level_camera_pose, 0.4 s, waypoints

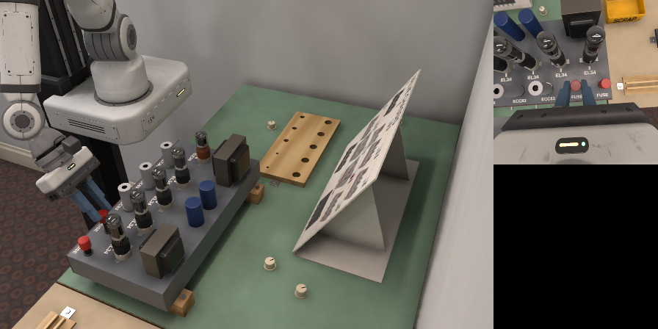R -330 648 681, 48 85 -23, -44 0 -90, 20. Base. Camera 795, -3 62 78, 100 6 0
R417662420548585477456500410020 B500500500

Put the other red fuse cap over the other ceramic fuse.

R418663420548585477456500410014
